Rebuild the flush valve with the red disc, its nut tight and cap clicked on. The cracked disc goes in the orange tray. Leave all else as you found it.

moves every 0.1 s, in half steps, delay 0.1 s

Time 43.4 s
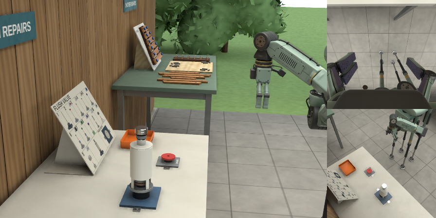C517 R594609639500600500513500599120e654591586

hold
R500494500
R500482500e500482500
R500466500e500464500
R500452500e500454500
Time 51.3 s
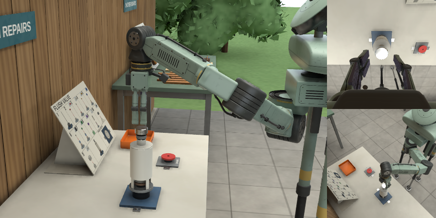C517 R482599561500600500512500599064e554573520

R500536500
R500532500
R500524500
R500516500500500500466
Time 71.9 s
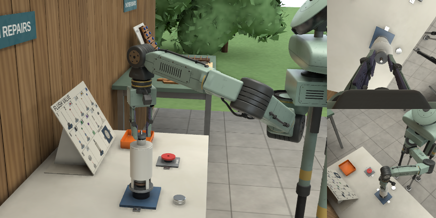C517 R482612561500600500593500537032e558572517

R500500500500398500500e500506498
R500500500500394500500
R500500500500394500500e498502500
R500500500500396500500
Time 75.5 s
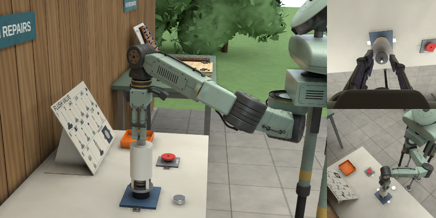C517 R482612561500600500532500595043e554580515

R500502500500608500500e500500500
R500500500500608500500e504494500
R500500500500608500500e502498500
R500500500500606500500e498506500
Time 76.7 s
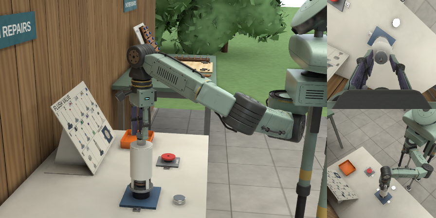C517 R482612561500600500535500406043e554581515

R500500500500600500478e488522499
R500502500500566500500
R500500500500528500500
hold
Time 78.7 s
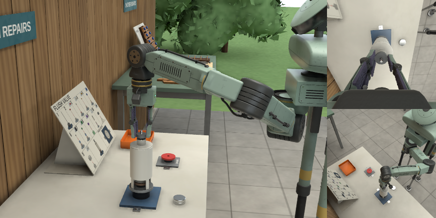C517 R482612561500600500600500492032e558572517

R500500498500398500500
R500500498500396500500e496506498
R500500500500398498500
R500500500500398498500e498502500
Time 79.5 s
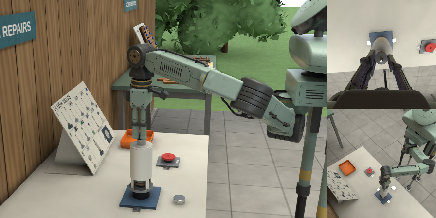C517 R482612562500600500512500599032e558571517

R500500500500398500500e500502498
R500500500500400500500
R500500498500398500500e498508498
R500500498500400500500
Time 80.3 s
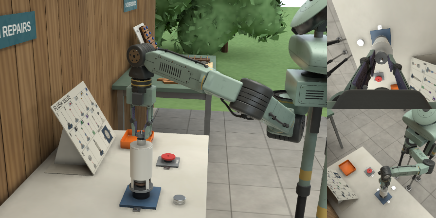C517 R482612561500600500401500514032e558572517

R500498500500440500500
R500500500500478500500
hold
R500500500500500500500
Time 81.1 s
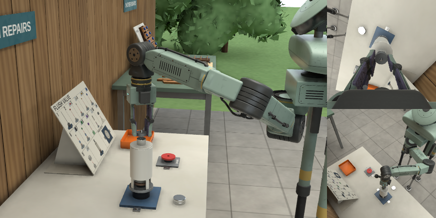C517 R482609561500600500405500469032e558571518

R523450509500510500500
R551478521500518500500
R574510532500526500500
R578540534500532498500
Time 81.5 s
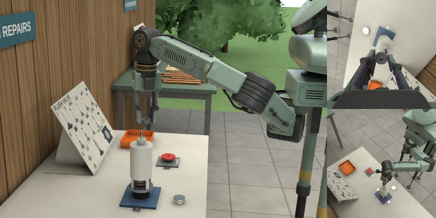C517 R488600564499600500403499476032e561568518

R572558530500534498500e528528467
R561570525502536498500e523536467
R553576522502538498500e513544470
R542578519502536498500e505548475
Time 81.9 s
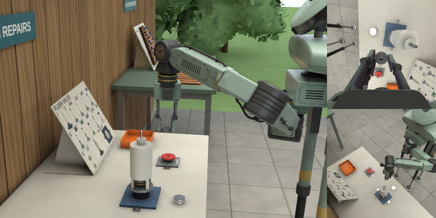C517 R503612570499600500400499502032e567573510

R536582516500536498500e502550478
R530582513500536500500e500552480
R525584511502534500500e500552482
R521590510502534500500e500554484
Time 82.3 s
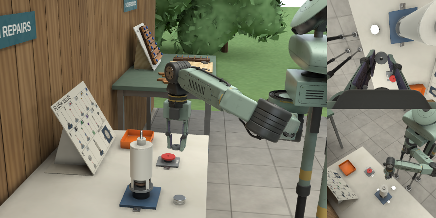C517 R511629574500600500404500529032e568584505

R517592508500534500500
R513596505500534500500
R510596503500530500500
R506582503500522500500
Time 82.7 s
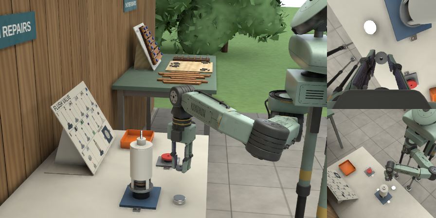C517 R515650576500600500415500553032e567597502

R502564502500516500500e500530496
R500544502500510500500
R502528500500504502516
R502516500
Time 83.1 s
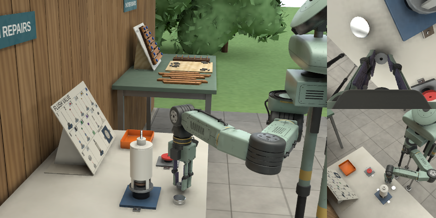C517 R516665576500600500423500563032e567605501

R500506498500498500500
hold
hold
hold
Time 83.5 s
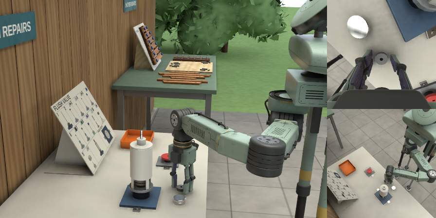C517 R516667576500600500423500563048e567606501

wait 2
R499478494498508504500
R501456488497516506540
R500440480495522511540
R497436472495528513540
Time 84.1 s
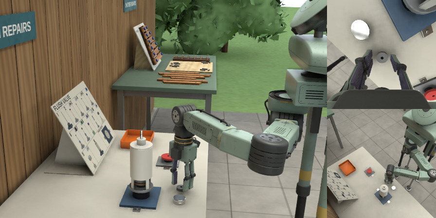C517 R516662575497600499426499568048e569604501

R493438471496530515540e539472490
R487442471494532515540
R483448474494532515540
R477452474494530515540
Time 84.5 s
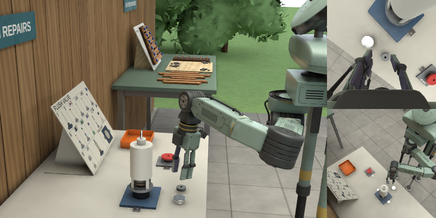C517 R515648569486599497444495583049e577598498

R471456475493530513540
R468460479493530513535
R460464482494530515500
R454468485496530515500
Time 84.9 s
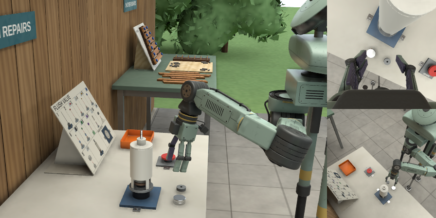C517 R509638564475597497466494594080e580598497

R446474488494530515500e494504501
R441480493494530515500e490504501
R437488497494530515500e480512504
R436494499496530515500e477516507
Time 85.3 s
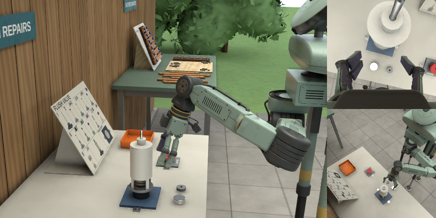C517 R497632561464593500489496599098e579599497

R438500503495524513500e478514504
R448504504497518510500e479512506
R462504504497512508500
R474502503499508506464
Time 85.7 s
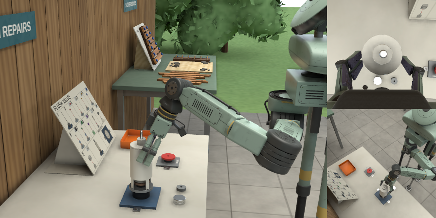C517 R484632561457590505508499600098e574602499

R488502503
hold
R500502500
hold
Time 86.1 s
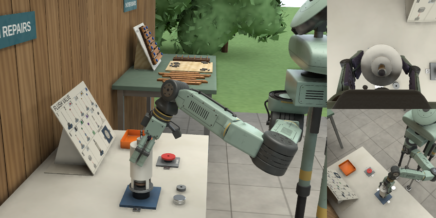C517 R481632562455589506512500599084e572603499

hold
hold
hold
hold
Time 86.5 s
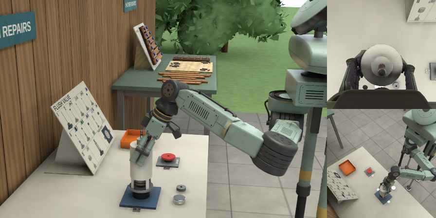C517 R481632562455589505512500599073e572603499

hold
R500480500
R500456500
R500434500
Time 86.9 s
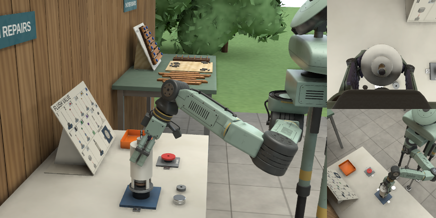C517 R481631562455589506511500599073e572603499

R500422500e493458509
R500418500e495450511
R500418500e493452513
R500418500e492456515
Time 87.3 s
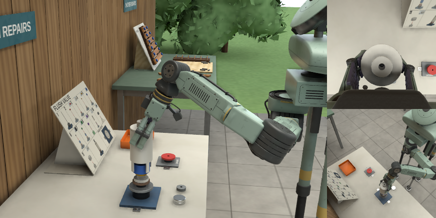C517 R481615561455589506511500599073e571594501

R500418500e492454517
R500416500
R500418500
R500420500
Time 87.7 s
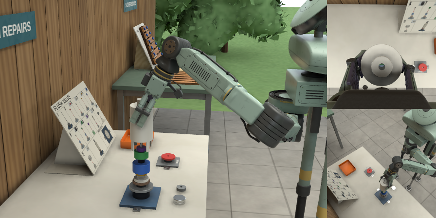C517 R481597561455589506512500599073e569584505

R498424502e492454523
R493434509e489456525
R486452520e481466528
R472486539e469480530
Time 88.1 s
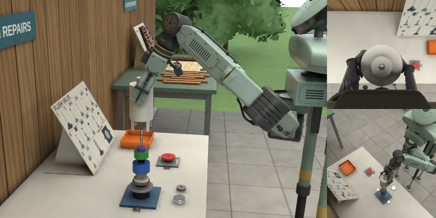C517 R480580562455589506512499599073e566575510

R458518559e455492531
R453544568e453504527
R453560568e455512525
R457570563e456520523
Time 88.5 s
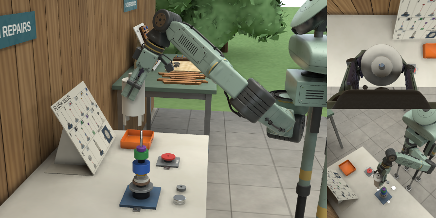C517 R472583574455589505511500599073e557573517

R459576563e456524521
R462578559e458526521
R464582554e460530521
R465586550e464534518
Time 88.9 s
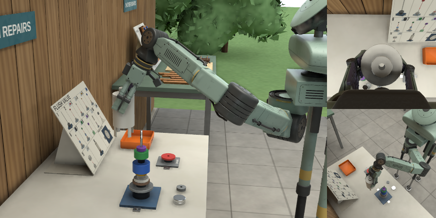C517 R463598587455589505511500599073e548577522

R469588546e466538516
R473592543e468540516
R478594537e471540513
R481598530e477544509
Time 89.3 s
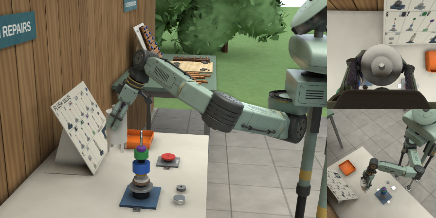C517 R456618597455589505511500599073e540585526

R486594522e482542504
R493582513e488538501
R497560506e494528499
R500542502
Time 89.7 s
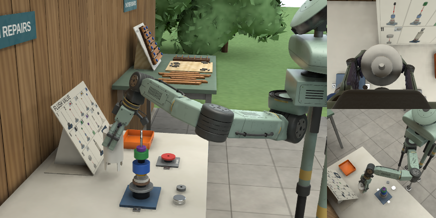C517 R453637602455589505511500599073e536593528

R500526500500500500525
R500514500
hold
R502502500
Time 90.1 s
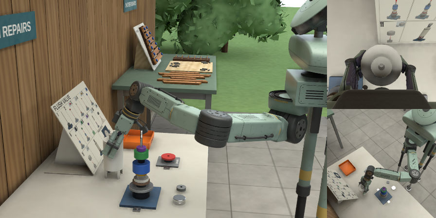C517 R453644603455589505511500599080e535597528

hold
hold
hold
R520496496500500498500
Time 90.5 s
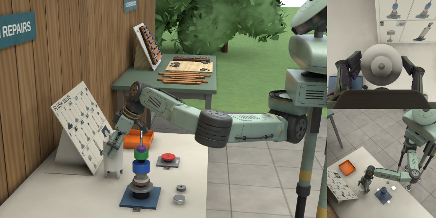C517 R453644603455589505511500599098e535597527

R541490491499500494500
R565482485499500492500e527484473
R578476477499500488460e536478466
R585466468498500484460e540474465
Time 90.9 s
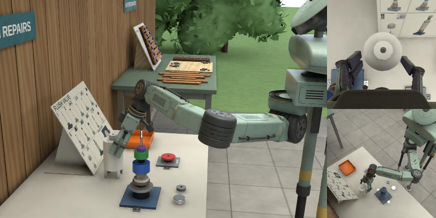C517 R461642601458591505511500599098e539595524

R584460460498500482460e543474467
R577454453498502480460e545474469
R573450448498502478462
R564446441498500478500
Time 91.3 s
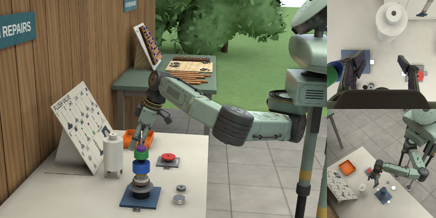C517 R479634593468595504512500599080e548590516

R555444435498500478500
R546442428498500478500
R536444426496500480500e538476484
R514458426496500482500e527480491
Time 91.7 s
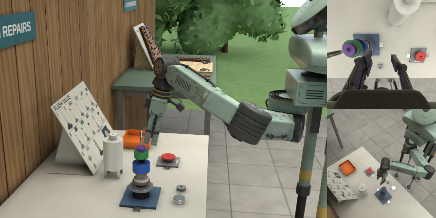C517 R491622579483599503512499599050e558586510

R494472428498500484500e514488496
R471498443498500486500
R455520461497500488500
R456530481497500490500
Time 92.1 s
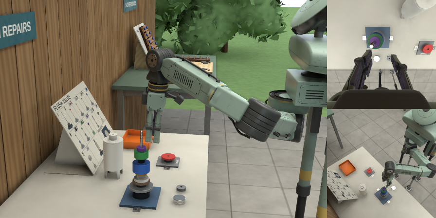C517 R491616564494600502512499599050e561584509

R463530494
R474522499498500498500
R484516500500500498470
R492510501
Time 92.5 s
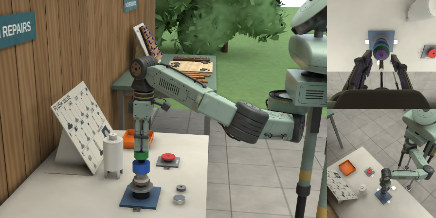C517 R483622561500600500512500599050e555586512

hold
hold
R500500500
hold
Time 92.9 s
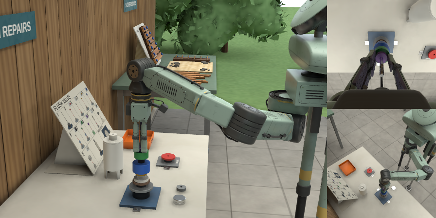C517 R482623561500600501512499599031e554587513

hold
R500480500
R500456500e499472510
R500436500e498462516
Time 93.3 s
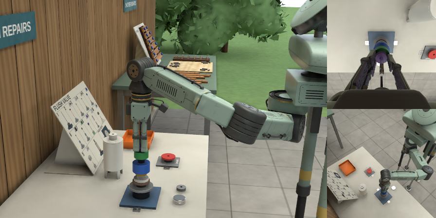C517 R482621561500600501512499599030e554587513

R500426500e496460521
R500426502e496462521
R503436508
R511464529
